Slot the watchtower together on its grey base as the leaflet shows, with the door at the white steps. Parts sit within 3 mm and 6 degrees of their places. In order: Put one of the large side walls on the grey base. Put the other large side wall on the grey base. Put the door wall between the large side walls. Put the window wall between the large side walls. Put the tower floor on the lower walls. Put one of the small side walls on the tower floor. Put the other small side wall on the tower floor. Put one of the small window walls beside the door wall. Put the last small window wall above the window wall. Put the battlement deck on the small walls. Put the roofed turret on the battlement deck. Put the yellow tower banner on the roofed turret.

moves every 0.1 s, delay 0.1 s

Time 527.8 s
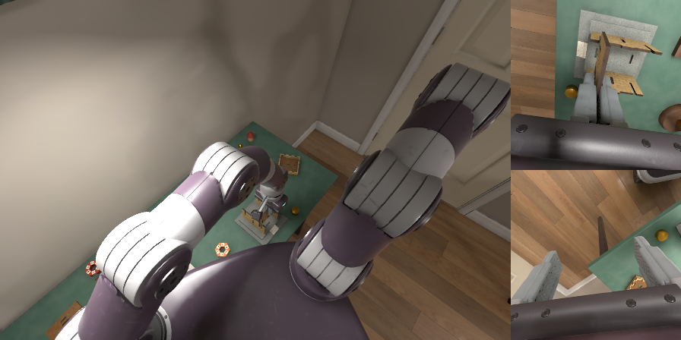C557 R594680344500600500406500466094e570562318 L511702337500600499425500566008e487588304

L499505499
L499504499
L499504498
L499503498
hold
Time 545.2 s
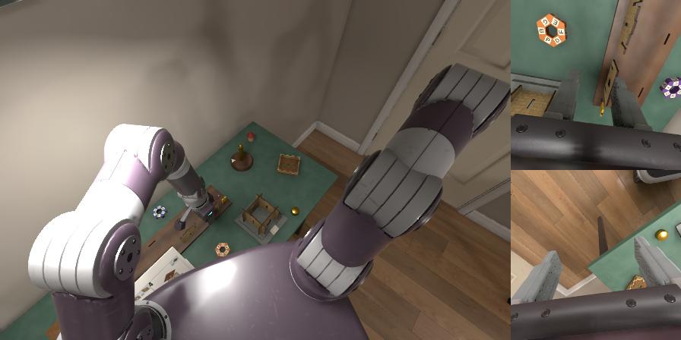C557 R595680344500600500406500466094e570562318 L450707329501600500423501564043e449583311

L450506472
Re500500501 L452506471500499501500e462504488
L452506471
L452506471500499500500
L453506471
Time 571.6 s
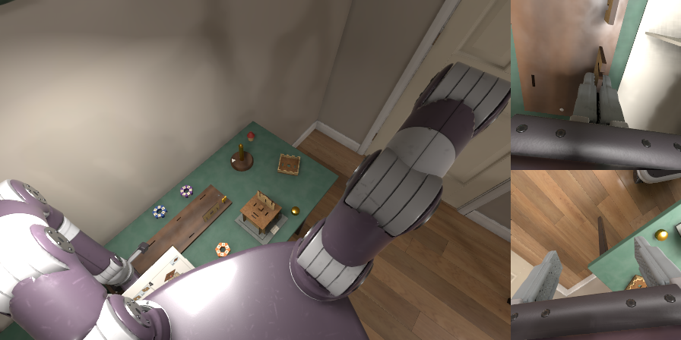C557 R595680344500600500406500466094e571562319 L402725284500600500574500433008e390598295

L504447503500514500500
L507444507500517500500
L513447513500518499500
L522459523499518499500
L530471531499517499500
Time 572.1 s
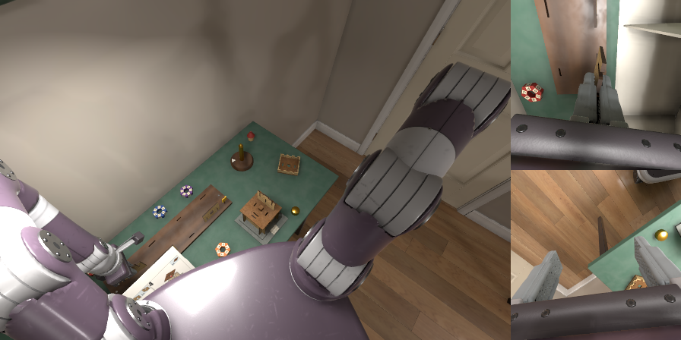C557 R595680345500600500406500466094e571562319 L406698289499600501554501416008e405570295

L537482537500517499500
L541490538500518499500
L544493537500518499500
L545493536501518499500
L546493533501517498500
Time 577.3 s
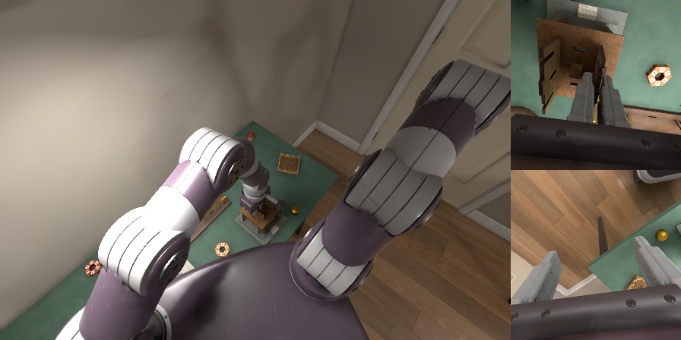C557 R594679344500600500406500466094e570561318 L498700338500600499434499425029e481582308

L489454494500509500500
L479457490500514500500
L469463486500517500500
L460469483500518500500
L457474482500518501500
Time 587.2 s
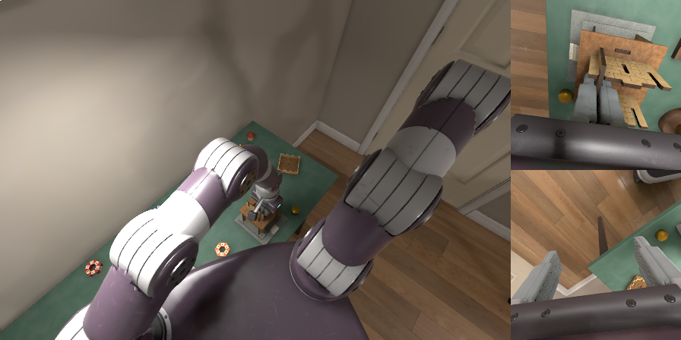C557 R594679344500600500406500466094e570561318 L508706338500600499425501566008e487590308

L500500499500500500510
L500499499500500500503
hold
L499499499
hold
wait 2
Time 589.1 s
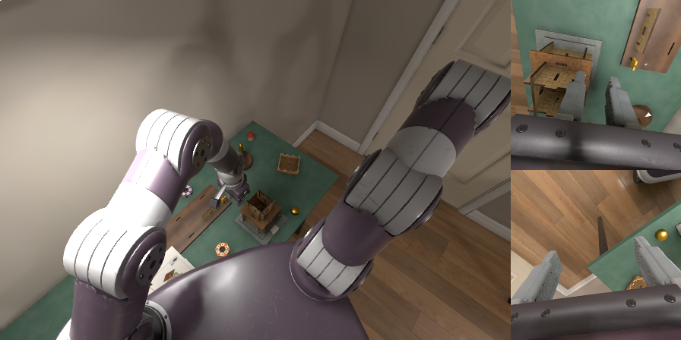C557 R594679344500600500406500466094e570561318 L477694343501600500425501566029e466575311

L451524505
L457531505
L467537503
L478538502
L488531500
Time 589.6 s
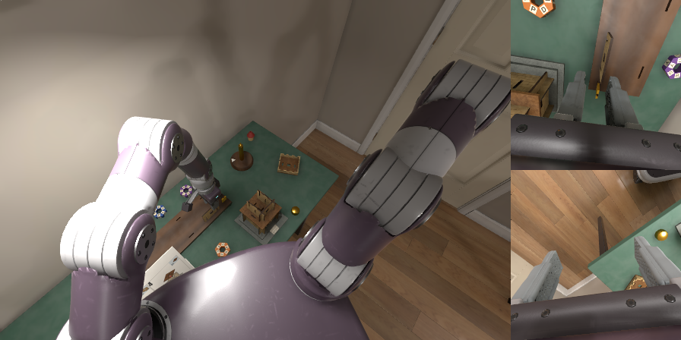C557 R595679344500600500406500466094e571561318 L458710345501600499425501566029e454589319

L495521499
L498511499
hold
hold
hold
L498516499
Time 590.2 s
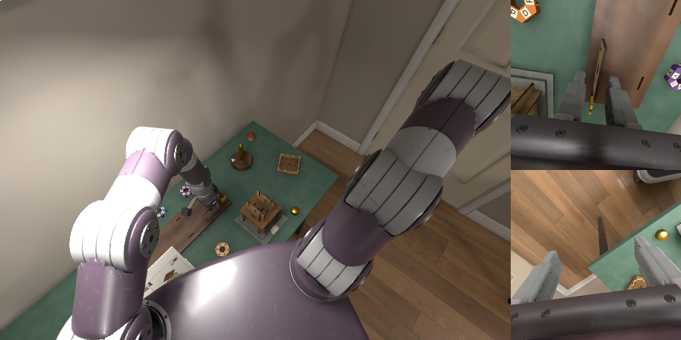C557 R595679344500600500406500466094e570561318 L456716346500600500425500566029e453594320

L496531500
L496530500
L498521500501499500500
L499511499
hold
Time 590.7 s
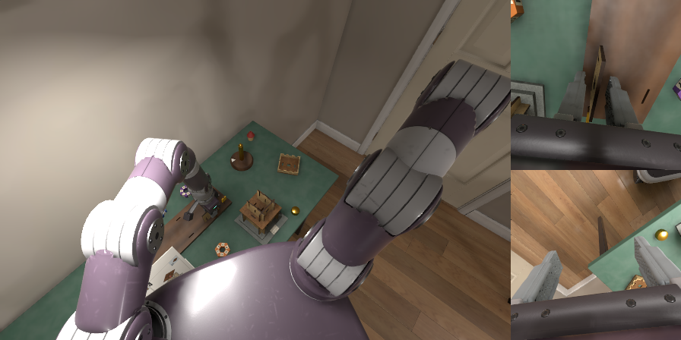C557 R595679344500600500406500466094e571561318 L455729346500600500425500566029e453606322

hold
hold
L499499499500500500472
hold
hold
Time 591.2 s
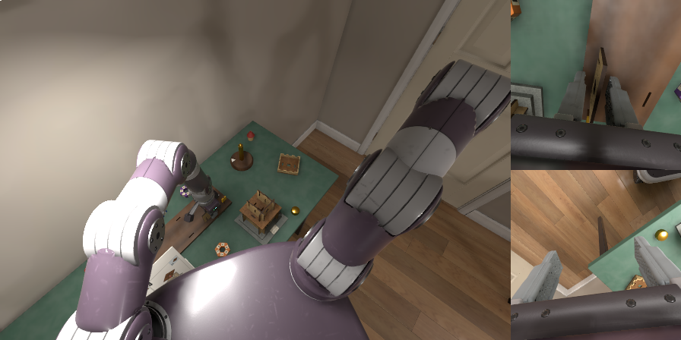C557 R595679344500600500406500466094e570561318 L455729346500600500425500566008e452606322

hold
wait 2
L500487499
L501473499
L504461499
L509455499
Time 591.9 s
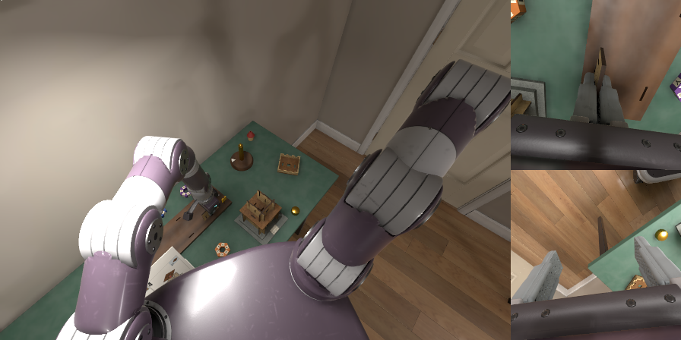C557 R595679344500600500406500466094e571561318 L455722346500600501425500566008e453597321

L516453499
L523455500
L530460500
L535464500
L538468500
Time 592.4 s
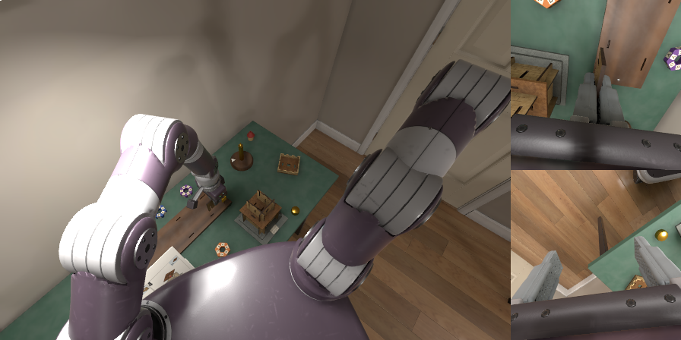C557 R595679344500600500406500466094e570561318 L467699346499600501425499566008e461578314

L542470501499501499500
L544474501
L544479501
L542488500
L537497500499500500500
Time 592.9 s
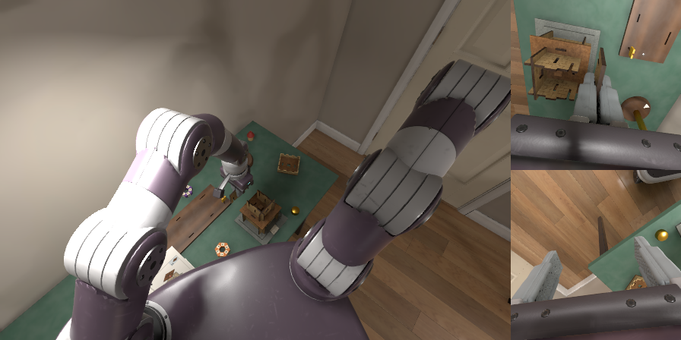C557 R594679344500600500406500466094e570561318 L489686348500600500425500566008e473574308

L523507500
L510512499
L502509499
hold
hold
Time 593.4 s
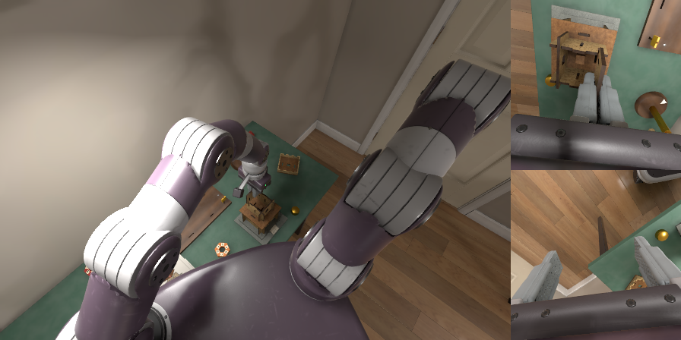C557 R594679344500600500406500466094e570561318 L498689348499600499425500566008e477578309

hold
L500500498
L500502498
L499504498
L499505498501500499500
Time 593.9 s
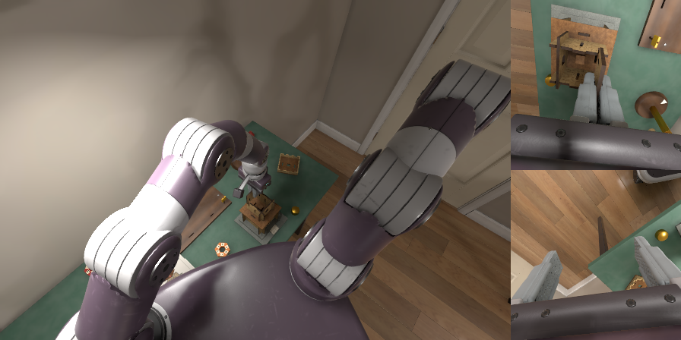C557 R594679344500600500406500466094e570561318 L498690348499600499425500566008e477579309

L499505498
L499505498
hold
L500500499
L500499499
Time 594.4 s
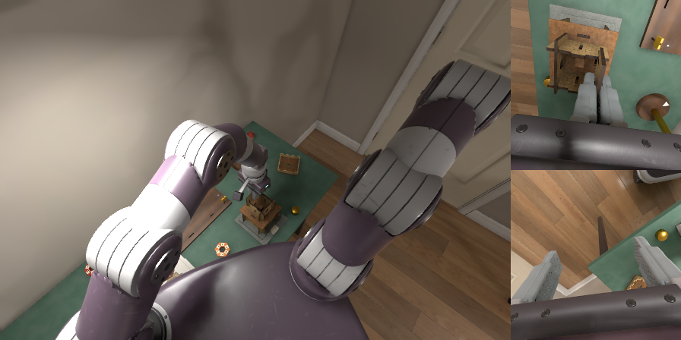C557 R594679344500600500406500466094e570561318 L498692347500600500425500566008e477580309

hold
hold
L499515499
L499529498
L499530498
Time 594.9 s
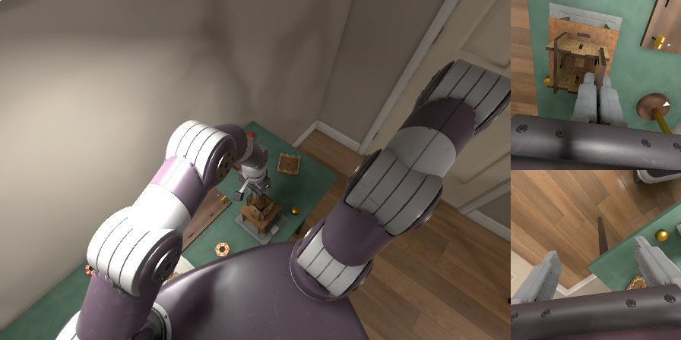C557 R594679344500600500406500466094e570561319 L498697347500600499425500566008e478585311

L499520499
L499510498
L499502498
hold
hold
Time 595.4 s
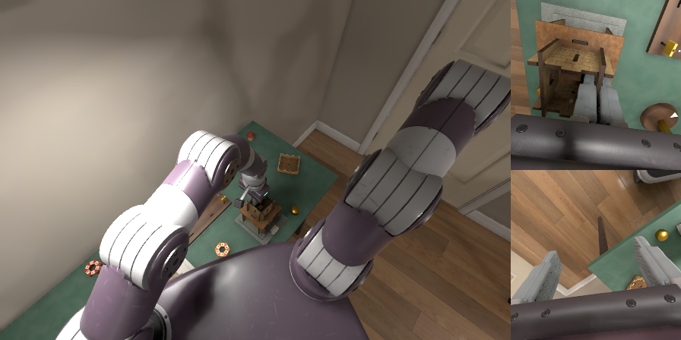C557 R594679344500600500406500466094e570561318 L498704347500600500425500566008e479590312

hold
L499500499
L499502499
L499504498
L499504498
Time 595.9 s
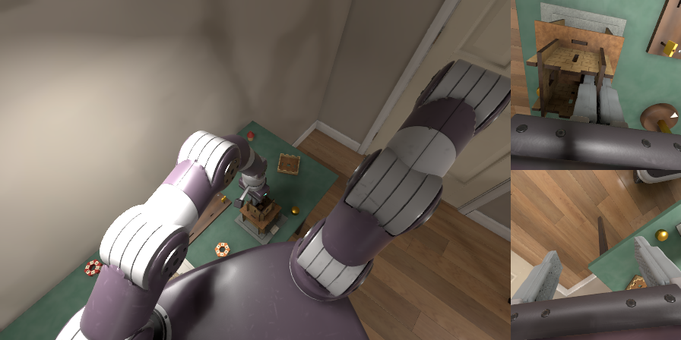C557 R594679344500600500406500466094e570561318 L497705347500600500425500566008e479590312

L500503499
hold
L499500499
hold
hold
L499500499500501500510
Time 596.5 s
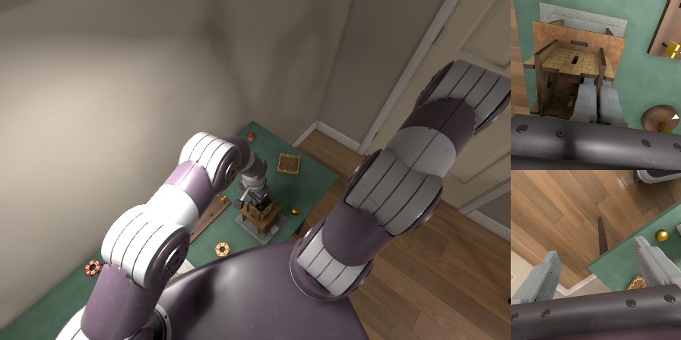C557 R594679344500600500406500466094e570561318 L497706347500600500425500566008e479591313

L499500499500500500503
L500499499500500500500
hold
hold
hold
hold
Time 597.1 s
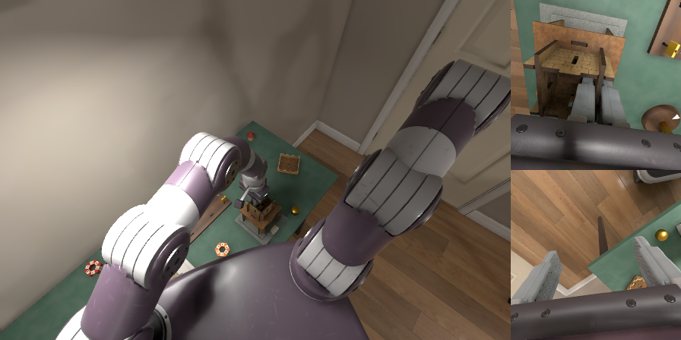C557 R594679344500600500406500466094e570561318 L498706347500600499425500567011e479591313

hold
R494492490500501500500 L499486499500500500514
R487487480500502500500 L497472497500499500500
R481491470500502500500 L488465491500495500500
R478499466500502500500 L477465484500490500500
R482505473500502500500 L466469479500487500500
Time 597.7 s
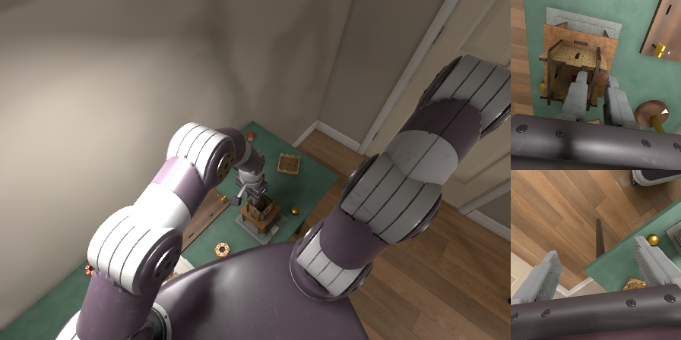C557 R588677334500600500405501469094e566556312 L493693344500600500421500561025e475578309

R489509483 L460475475500485500500
R495507492 L458479474500484501500
L458481473499484501500
L456482472499484500500
L455482472499484500500
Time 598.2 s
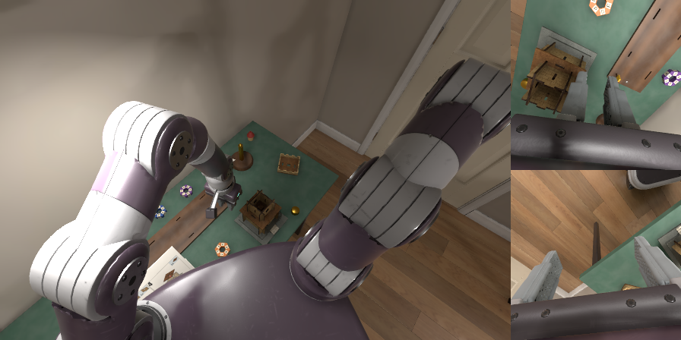C557 R585679330500600500405500470094e567556312 L472682331501600500407501536025e462562301

L455481471500483501500
L456482471499483501500e474478483
L455483471499484501500e473479483
Re499501499 L455483472499484501500e473480481
L456484472499484501500
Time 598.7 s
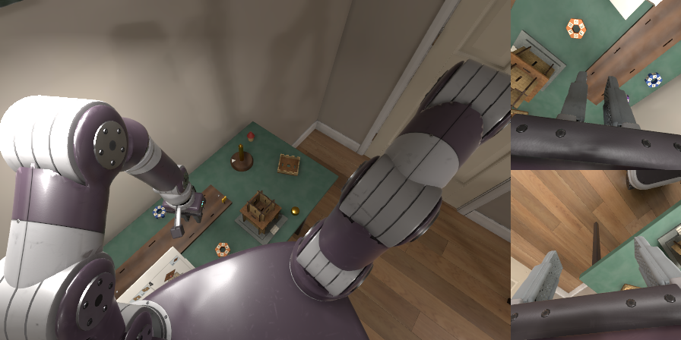C557 R585681330500600500405500470094e567558312 L449674317501600500400501507025e447551292

L454483471499484501500
L455484471500484501500
L455485471500484501500
L454485471499484501500
L454486471499484501500
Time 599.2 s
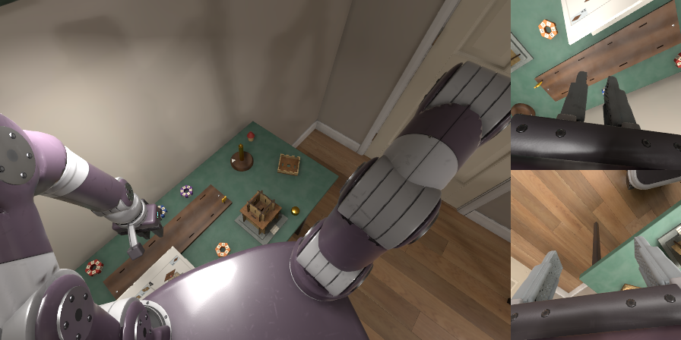C557 R585680330500600500405500470094e567557312 L426665302501600501402501478025e434543277

L457488472499485501500
L462492476499486502500
L471497481498489502500
L480501487498493501500
L489502494499497501500
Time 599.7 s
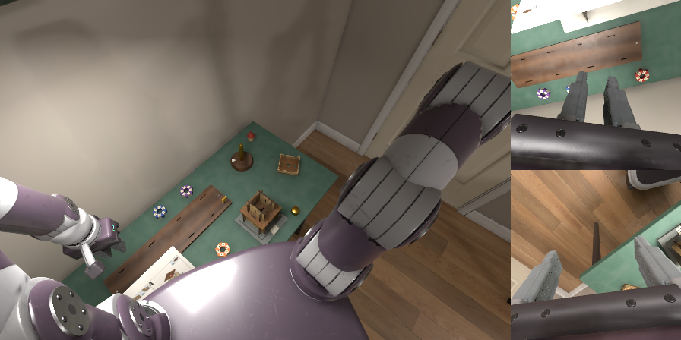C557 R585680330500600500405500470094e567557312 L410662292501600500409501458025e427541269

L496501497
hold
hold
hold
hold
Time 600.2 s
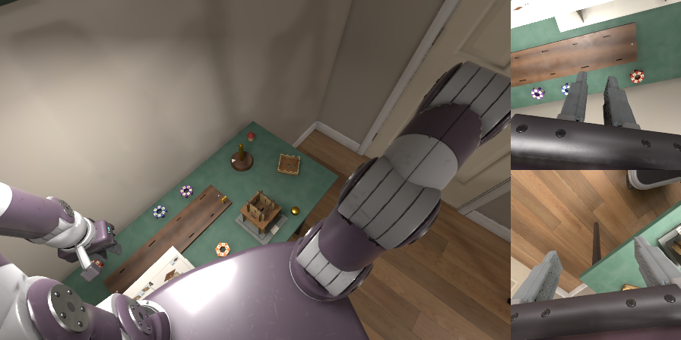C557 R585680330500600500405500470094e567557312 L409662291500600500410500457025e426541269

R499499499 L499500500
hold
L499500500
hold
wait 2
B500495505
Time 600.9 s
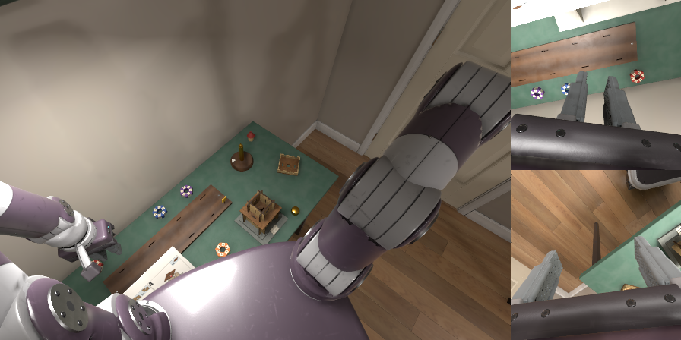C557 R585680330500600500405500470094e567557312 L408662291500600500410500457025e426541269

B499487515
B498477526
B497467536
B496459545
B496451554
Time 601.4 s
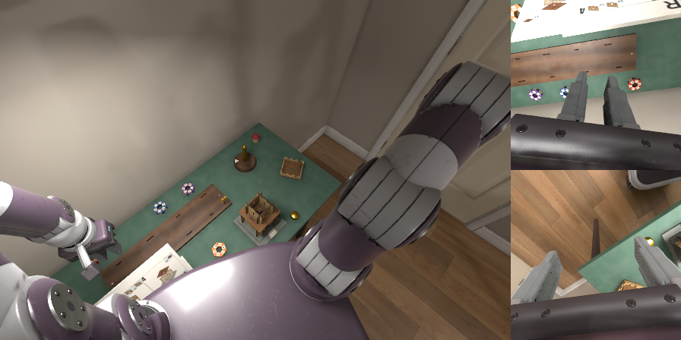C557 R586680330501600500405501470094e569557312 L409663291500600500410500457025e428541270

B496445561
B496440567
B496436571
B497433574
B497432575
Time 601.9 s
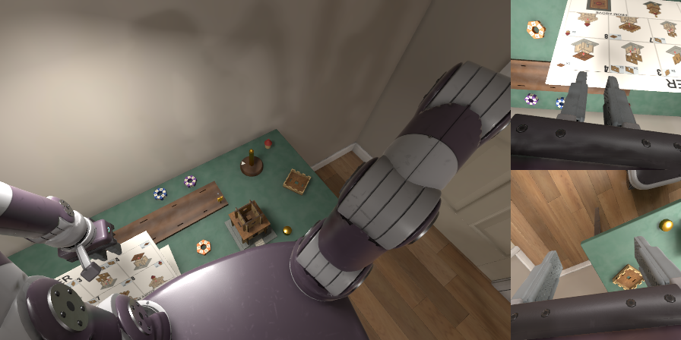C557 R585680330500600500405500470094e567557313 L408662292500600500410500457025e426541270

B497432575
B496436572
B496439568
B496443563
B497448557
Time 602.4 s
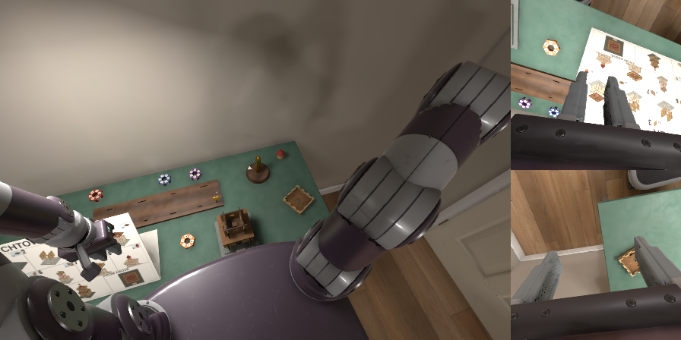C557 R585680330500600500405500470094e567557312 L408662291500600500410500457025e426541270

R499499500 B497457548
B497464540
B498474529
B498482520
hold
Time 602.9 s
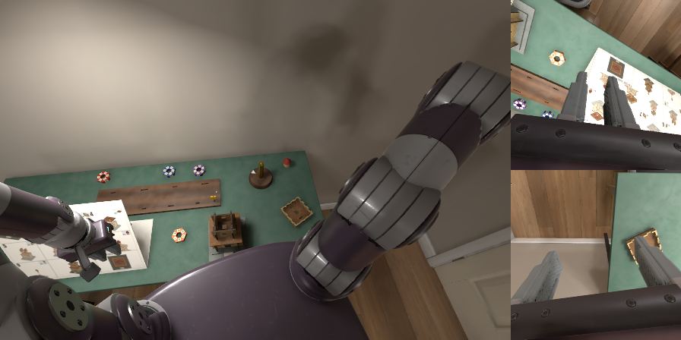C557 R584680329500600500405500470094e565557311 L407662291500600500410500457025e424541269

hold
hold
hold
hold
hold
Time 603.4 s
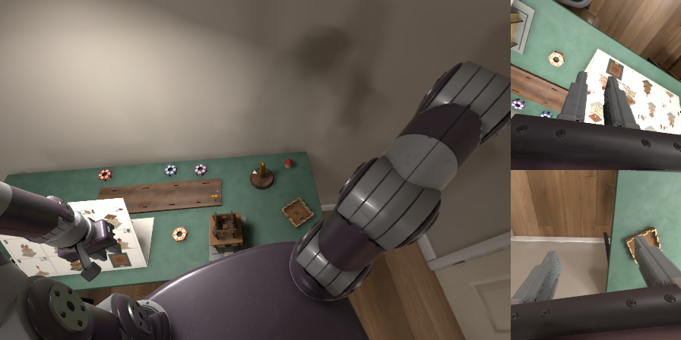C557 R585680330500600500405500470094e568557312 L409662291500600500410500457025e427541270

hold
hold
hold
R488503501500499500460
R477509504500497500460
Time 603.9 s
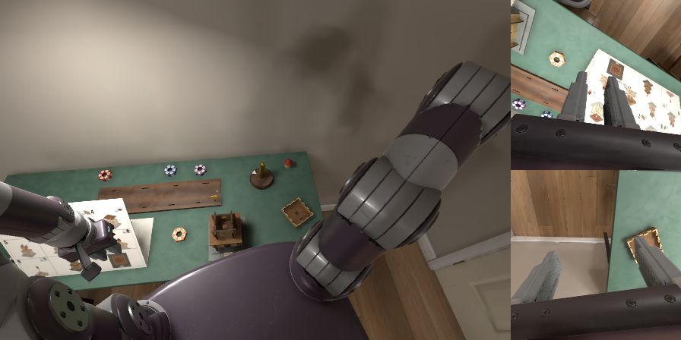C557 R584681330500600500405500469090e567558313 L408662291500600500410500457025e426541270

R468518507500495500460
R463527508500494500470
R461532508500494500500
R460533507501494500500
R460534507501494500500e482530535
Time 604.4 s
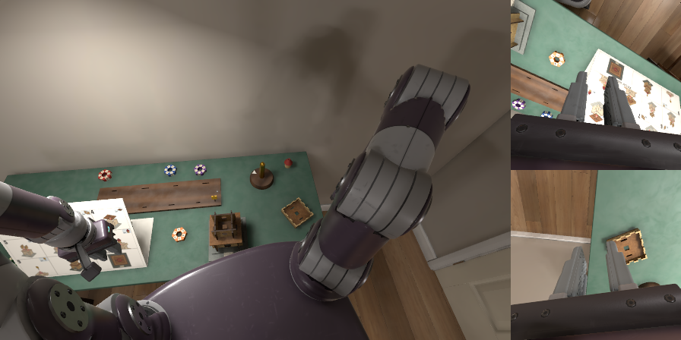C557 R565695334500600500409500460029e559568325 L408662291500600500410500457025e426541269

R462534506500495500500e479532537
R463536507500495500500e475535534
R463535508501494500500e470536525 Le502501499
R463535507501494501500
R464536506501494501500
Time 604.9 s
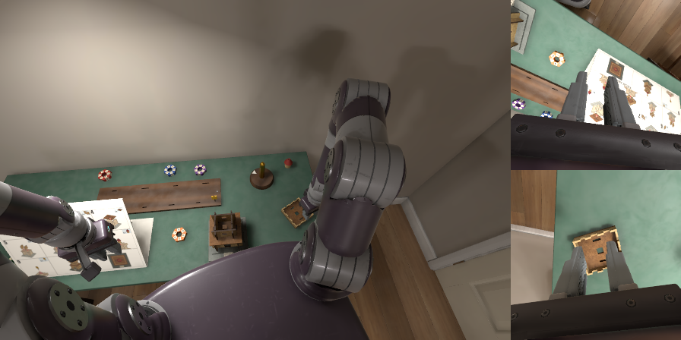C557 R544714338501600499413500451029e544587342 L409662291500600500410500457025e426541269

R468534506501494501500
R472531506501495501500
R481524504501496501500
R490518502
R496509500501499500500
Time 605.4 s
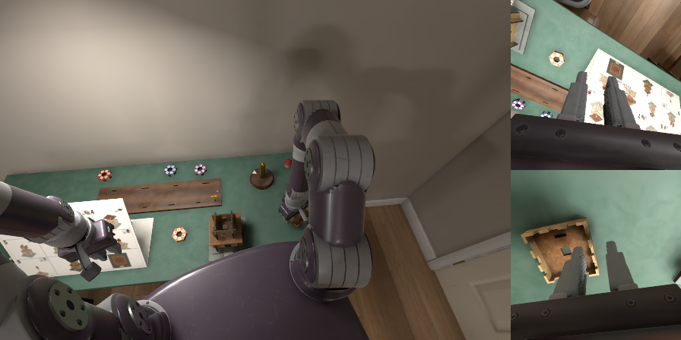C557 R532729341500600499417500444029e532602346 L409662291500600500410500457025e427541269

hold
hold
hold
hold
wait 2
R501500500
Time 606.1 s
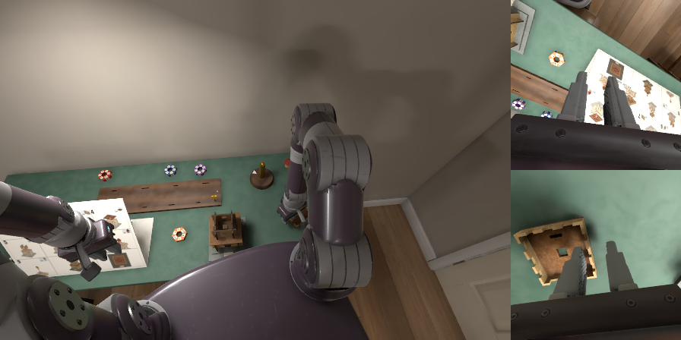C557 R532730341500600500417500444029e531603346 L409662291500600500410500457025e426541269

hold
R501499499
hold
hold
R502505504500499501500
R503512509500498501500
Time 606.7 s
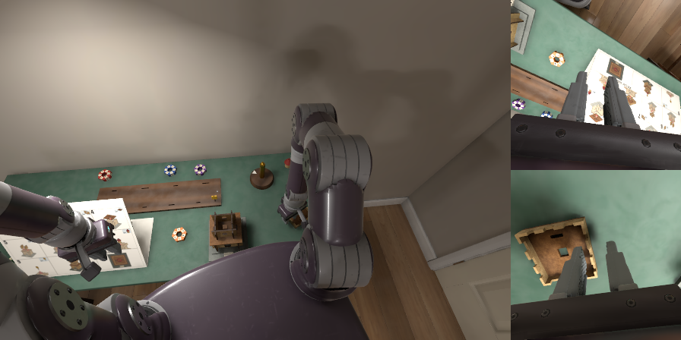C557 R532730342500600500417500444029e532604347 L409662291500600500410500457025e426541269

R503516507
R502516502
R500510499
R500503499501500500500
hold
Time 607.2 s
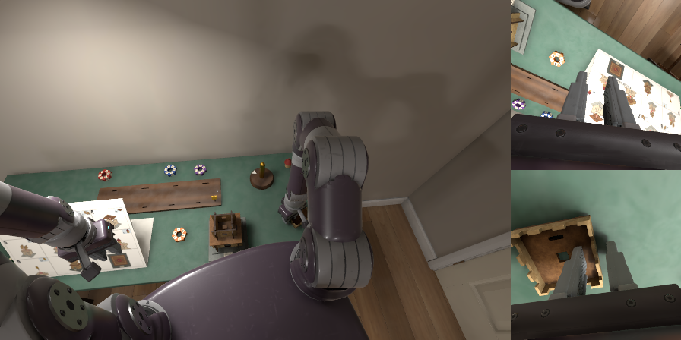C557 R533737344500600500418499442029e533610347 L409662291500600500410500457025e426541269

hold
R500499499500500500472
hold
hold
hold
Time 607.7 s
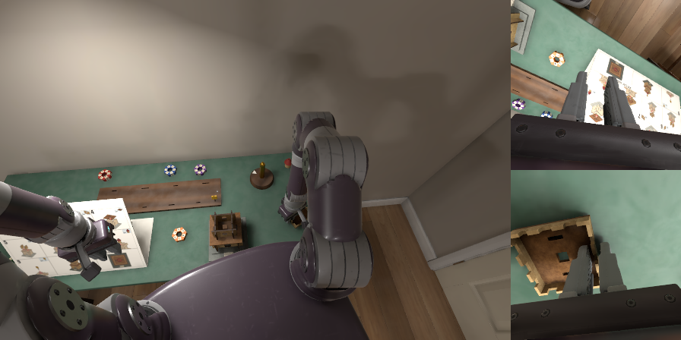C557 R533737344500600500418500442004e533610347 L409662291500600500410500457025e426541269

hold
hold
R499487499500497500500
R496473497500494500500
R489463493500489500500
R481458489500485500500
